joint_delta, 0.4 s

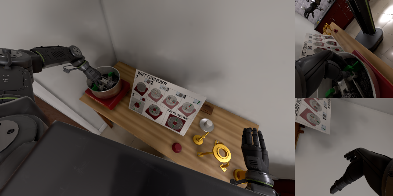R joints -55 14 18 136 -2 6 -25, 328 -328 304, 79 -46 -40, 61 61 51, 81, tips 13 -10 103, 18 89 104, 3 90 105, -11 90 102, -24 88 86. L joints 75 63 -112 57 135 -68 -128, 453 472 194, 12 13 -99, 22 96 15, 7, tips 15 -28 105, 21 -48 106, 4 -48 105, -8 -36 47, -18 -35 43. Torso joints 887. Base. Head 19 59. Camera 116 23 782, 49 16 -86, 32 -95 0

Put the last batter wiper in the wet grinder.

Rt500500500i500500500r500500500 L494498501499499506499493t502481493i497511496m500506497r500500500l500500500 B500500500 E500499
